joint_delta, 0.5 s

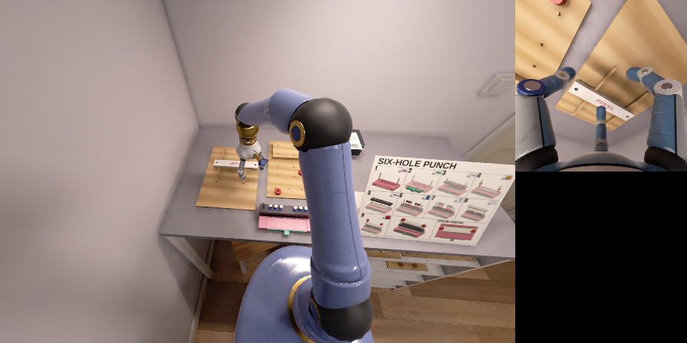R joints -18 36 13 90 -8 55 -65, 514 232 92, 0 1 -100, -13 99 1, 84, tips 0 -50 147, 43 25 147, -43 25 147. Torso joints 596. Base. Head 5 52. Camera 15 157 704, 62 5 -78, 8 -100 0

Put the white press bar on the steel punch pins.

R519617604329397581097501t500500500i500501500m500500500 B500500500 E500499
